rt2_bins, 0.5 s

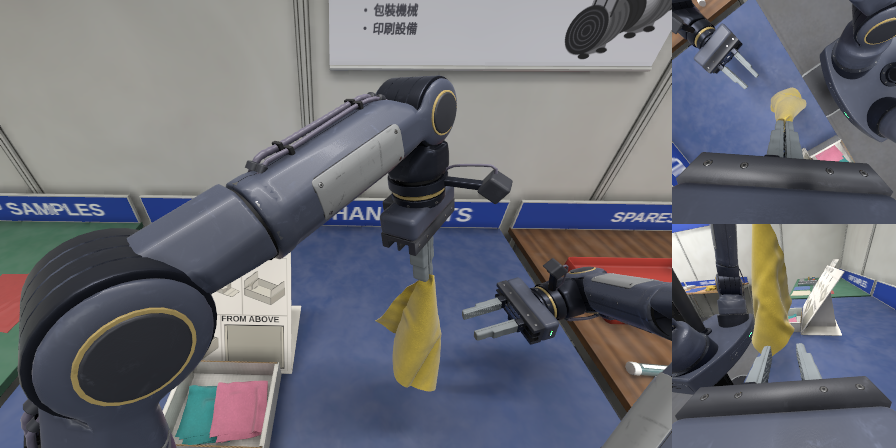R 413 -261 1008, -17 96 -23, 98 17 -1, 35. L 378 -126 1186, -9 -19 -98, -77 63 -5, 1. Base. Camera 60 -2 1512, 80 0 -61, 0 -100 0

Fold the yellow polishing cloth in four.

0 132 131 133 130 128 145 174 124 128 127 131 122 71 255 128 128 128
